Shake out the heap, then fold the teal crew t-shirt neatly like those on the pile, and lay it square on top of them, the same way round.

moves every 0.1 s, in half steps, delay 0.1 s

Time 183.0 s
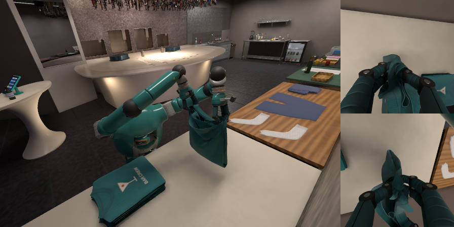C528 R524603450531595497577477560003t500493644i512513647m488514646e447580420 L553603411505593465419483444001t500507645i512489647m488488646e559590493

hold
hold
hold
hold
hold
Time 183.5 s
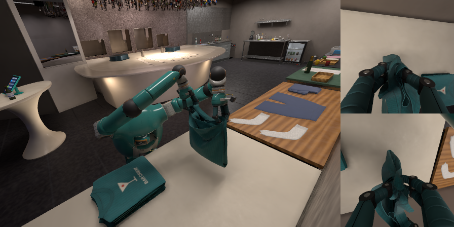C528 R524603450531595497577477560003t500493644i512513647m488514646e447580420 L553603411505593465419483444001t500507645i512489647m488488646e559591493

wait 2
B498497500
B496492500
B494487500
B492482500
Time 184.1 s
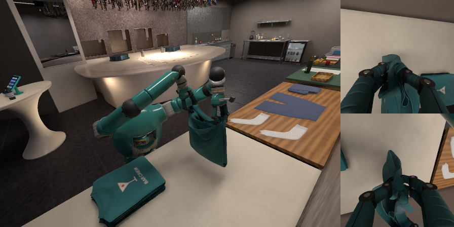C528 R521603450530595497577478560003t500493644i512513647m488514646e443580420 L550603411505593465419483444001t500507645i512489647m488488646e556591492

B490478500
B488475500
B486472500
B485469500
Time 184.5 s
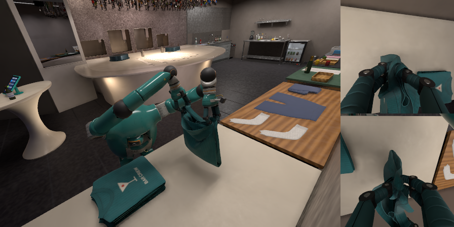C528 R509603449530595497577478560003t500493644i512513647m488514646e432580419 L538603410505593465419483444001t500507645i512489647m488488646e544591491

B484467500
B483464499
B482463499
B482463500
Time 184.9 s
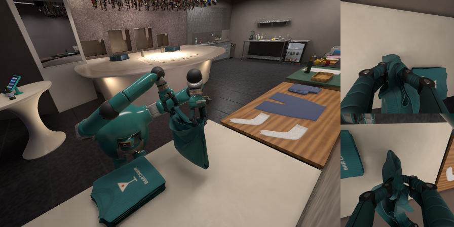C528 R492603447531595496577478560003t500493644i512513647m488514646e414580418 L521603408505593465419483444001t500507645i512489647m488488646e527591490

B482463500
B483463500
B483465500
B484467500
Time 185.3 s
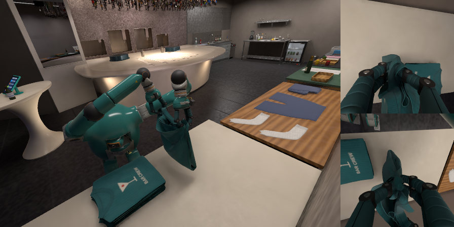C528 R474603446531595497577477560003t500493644i512513647m488514646e397580417 L503603407505593465419483444001t500507645i512489647m488488646e509591489

B485469500
B486471500
B488474500
B490478500
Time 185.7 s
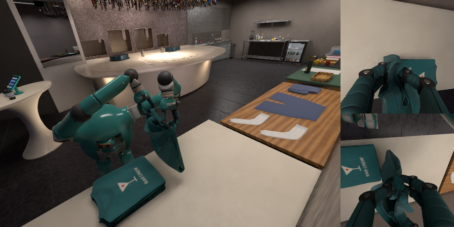C528 R460603445531595496577477560003t500493644i512513647m488514646e383580416 L488603406505593465419483444001t500507645i512489647m488488646e495591488

B492483500
B494488500
B496492500
hold
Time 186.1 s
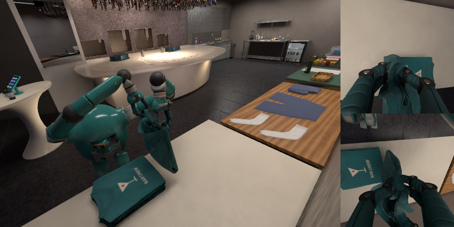C528 R453603445531595496577477560003t500493644i512513647m488514646e376580415 L482603406505593465419483444001t500507645i512489647m488488646e488590487

hold
hold
hold
hold
